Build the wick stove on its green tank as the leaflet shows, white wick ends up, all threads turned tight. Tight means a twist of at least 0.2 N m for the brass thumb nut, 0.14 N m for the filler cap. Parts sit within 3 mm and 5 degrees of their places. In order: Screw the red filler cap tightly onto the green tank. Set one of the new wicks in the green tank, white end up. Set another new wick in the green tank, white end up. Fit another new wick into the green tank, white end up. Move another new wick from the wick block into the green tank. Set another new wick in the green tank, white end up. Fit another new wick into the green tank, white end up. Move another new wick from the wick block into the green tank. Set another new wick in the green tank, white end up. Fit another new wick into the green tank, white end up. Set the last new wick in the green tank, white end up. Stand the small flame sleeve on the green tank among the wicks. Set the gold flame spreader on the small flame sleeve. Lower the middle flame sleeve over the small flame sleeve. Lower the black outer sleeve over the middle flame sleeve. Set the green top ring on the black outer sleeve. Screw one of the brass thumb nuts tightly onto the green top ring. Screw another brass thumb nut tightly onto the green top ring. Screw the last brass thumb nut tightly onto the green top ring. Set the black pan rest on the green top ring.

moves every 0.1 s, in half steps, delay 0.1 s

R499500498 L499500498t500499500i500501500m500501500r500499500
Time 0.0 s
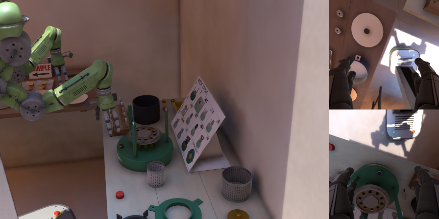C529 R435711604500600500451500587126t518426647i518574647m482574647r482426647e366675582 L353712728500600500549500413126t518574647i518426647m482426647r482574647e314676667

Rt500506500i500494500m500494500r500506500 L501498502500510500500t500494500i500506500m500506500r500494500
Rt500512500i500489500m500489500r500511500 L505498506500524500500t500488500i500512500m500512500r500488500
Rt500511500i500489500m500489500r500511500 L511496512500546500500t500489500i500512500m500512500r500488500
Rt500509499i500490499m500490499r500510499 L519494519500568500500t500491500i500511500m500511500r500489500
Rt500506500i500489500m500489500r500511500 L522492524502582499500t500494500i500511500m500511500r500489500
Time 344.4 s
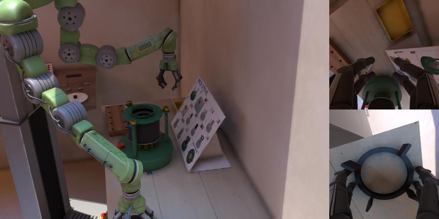C529 R469754494500600500400500508126t519422644i518575646m482575646r482424645e413666542 L503703681500600500593500463040t519528646i518472647m482472646r482528646e429661677

R498500501t500510502i500494500m500494500r500510501
R498500501t500509500i500501500m500495500r500503500
Rt500503501i500489503m500490503r500510503
Rt500509504i500472505m500474505r500525505
Rt500519506i500457504m500459505r500539505
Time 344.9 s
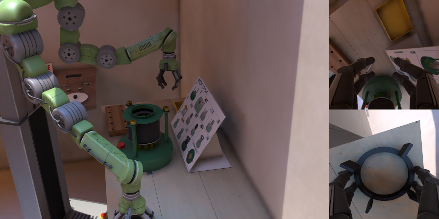C529 R469755494500600500400500508124t519430646i518570646m482569646r482431646e413666542 L503703681500600500593500463040t519528646i518472647m482472646r482528646e429661677

R498500501t500522505i500458503m500459503r500541504
Ri500460503m500461503r500542504
hold
R500494503
R500478507500502500500
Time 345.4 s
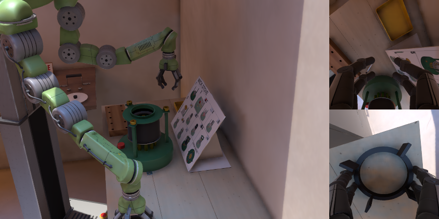C529 R469754494500600500400500508121t519430647i518567647m482567647r482431647e413666542 L503703681500600500593500463040t519528646i518472647m482472646r482528646e429661677

R499460523500506500500
R501440546499510498500
R499430570500514500500
R500422582500516500500
R501422583500518500500
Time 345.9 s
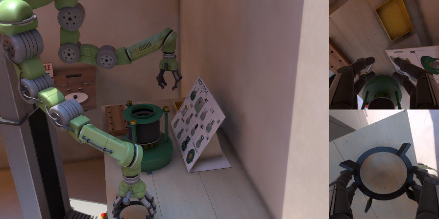C529 R469742505500600499401500516121t519430647i518567647m482566647r482431647e408668549 L503703681500600500593500463040t519528646i518472647m482472646r482528646e429661677

R504422584501518502500e482486543 Le504502499
R504422584503518500500
R503424582503518500500
R501426583501520502500
R502422585500518500500
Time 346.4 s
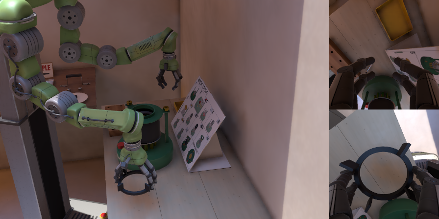C529 R470723526501600500405501532121t519430647i518567647m482566647r482431647e401666561 L503703681500600500593500463040t519528646i518472647m482472646r482528646e429661677

R502422585500518500500
R502422585501518502500
R503422582501518502500
R503422582503518500500
R502426585503518500500
